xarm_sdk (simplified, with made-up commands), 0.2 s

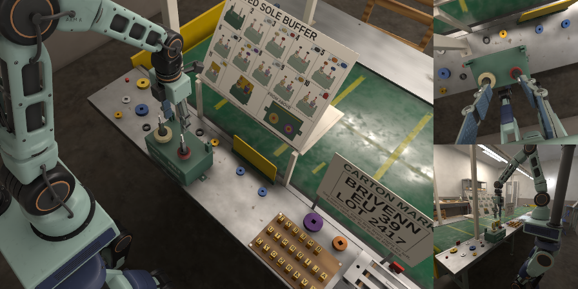R 411 42 236, 1 0 -100, 1 -100 0, 63. Base. Camera 36 -508 1060, 40 41 -82, 72 -70 0
arm.set_servo_cartesian([411.0, 41.8, 235.7, -179.9, -0.8, 0.7])
arm.set_gripper_position(386)
base.move(0.0, 0.0, 0.0)

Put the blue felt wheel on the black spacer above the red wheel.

arm.set_servo_cartesian([421.7, 88.6, 229.7, -179.9, -0.5, 0.8])
base.move(-0.1, 0.1, 0.0)
